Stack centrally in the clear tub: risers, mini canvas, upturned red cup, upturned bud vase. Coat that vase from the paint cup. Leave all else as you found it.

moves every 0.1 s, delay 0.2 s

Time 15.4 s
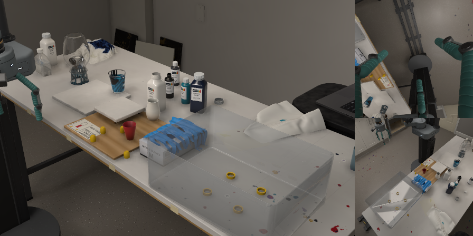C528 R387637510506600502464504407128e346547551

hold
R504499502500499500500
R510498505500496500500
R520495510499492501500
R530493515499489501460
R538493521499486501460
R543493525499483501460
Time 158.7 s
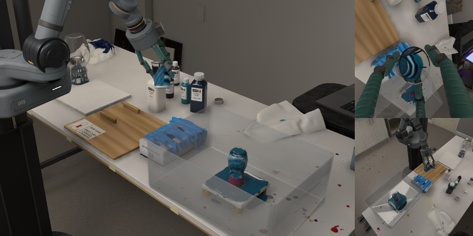C528 R484651633542587526537457582076e424545585

R472508548509489503500
R472509548509489503500
R472510549509489503500
R472511549509488503500e502517518
R473511548509488503500
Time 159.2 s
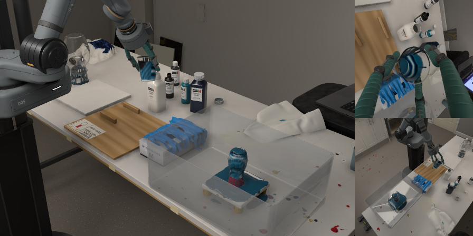C528 R469655659531583547524446581076e424550593

R472512547509489503500
R473513548509489502500
R473515547509489502500
R474517546508489503500
R474519546507491502500
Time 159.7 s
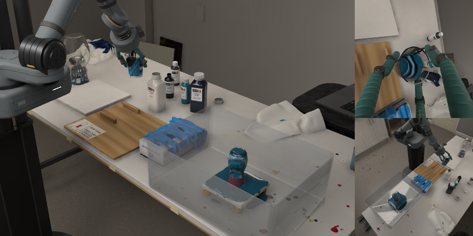C528 R454662686516575564510434575076e425560605

R475521545506493501500e498532527
R475523544505495501500e495534527
R477525542503496501500
R478530541502498500500
R480533539
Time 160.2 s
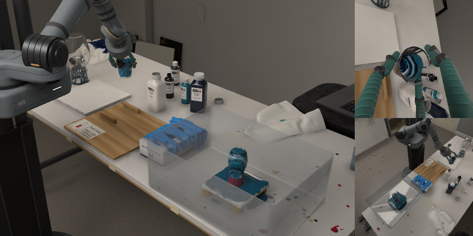C528 R440672710504568573503427568076e425575621

R482536533
R485536528
R490534520
R494529514
R499522506
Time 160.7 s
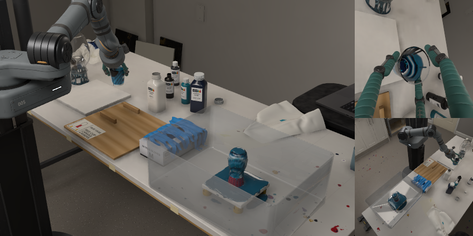C528 R430690729502568574502426568076e420594636

R501517501
R502513499
R501510500500500499531
hold
hold
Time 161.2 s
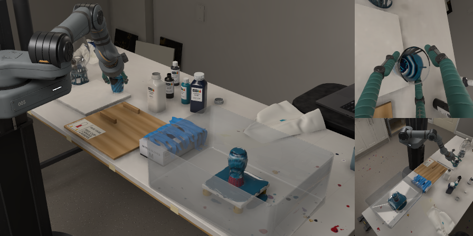C528 R429700731503567574502426567076e419605640

R500500500
hold
hold
hold
hold
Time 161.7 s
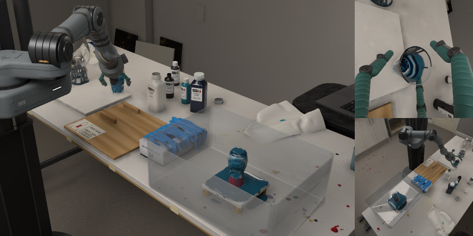C528 R429701731503567574501426567107e419607640

R500495495e501497493
R500490489e500492487
R500482482
R499477475
R499470472
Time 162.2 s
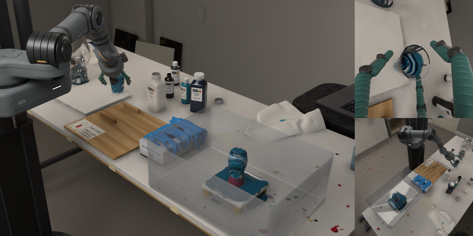C528 R429698728503567574501426567107e419605637

R499465470
R499466472
R499470477
R499477484
R500485489
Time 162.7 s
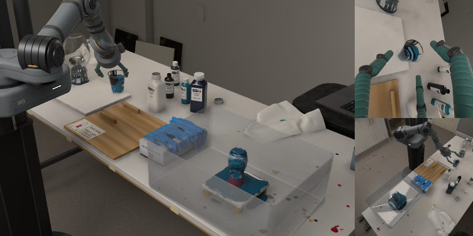C528 R429682713504567574501426567107e417588625

R500493494
hold
hold
hold
hold
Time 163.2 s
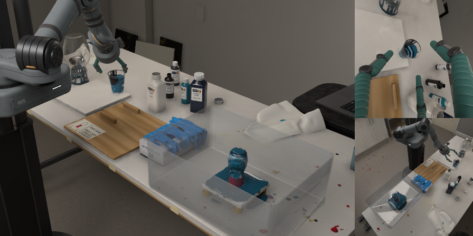C528 R428676709503567574501426567107e416580620

hold
hold
hold
hold
hold
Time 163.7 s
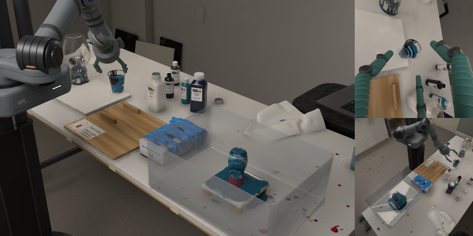C528 R428676709503567574501426567107e416580620

hold
hold
hold
hold
hold
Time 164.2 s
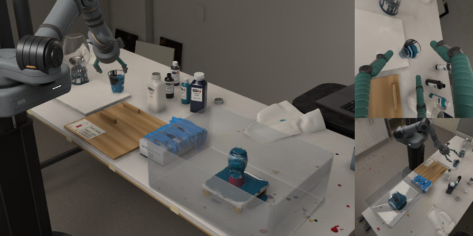C528 R428676709503567574501426567107e416580620

hold
hold
hold
hold
hold
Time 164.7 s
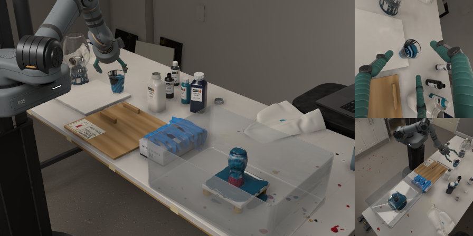C528 R428676709503567574501426567107e416580620

done
